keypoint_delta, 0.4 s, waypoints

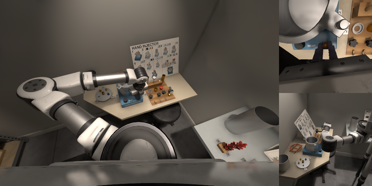R -16 542 365, -9 98 16, 87 0 49, 17. Base. Head -1 55. Camera 623, 0 82 57, 100 0 0

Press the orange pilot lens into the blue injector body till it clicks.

R500505501516501507487500490 B500500500 E500500
